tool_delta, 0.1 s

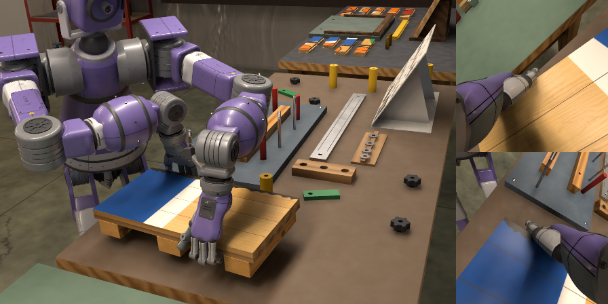R -177 645 1177, -26 87 -41, 46 48 74, 0, tips 62 97 79, 23 76 102, 4 73 104, -13 73 102. L -54 646 945, 25 88 41, 47 -48 74, 0, tips 64 -96 79, 23 -75 102, 5 -72 104, -13 -72 103. Base. Camera 716, -2 42 91, 100 5 0

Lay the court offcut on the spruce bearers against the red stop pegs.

R496484477498493489500t500500500i500496498m500499499r500497498 L484535486502506488500t500501501i500503498m500501499r500502498 B500500500
